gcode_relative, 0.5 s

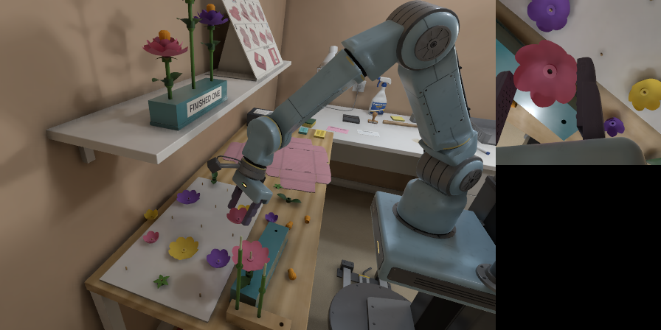R 565 278 131, 28 33 -90, 78 -63 2, 55. Base. Camera 391 753 535, 25 -83 -50, -95 -32 6

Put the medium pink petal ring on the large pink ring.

G91 G1 X-51.1 Y80.2 Z53.3 A-0.8 B-1.4 C2.1 S54.5
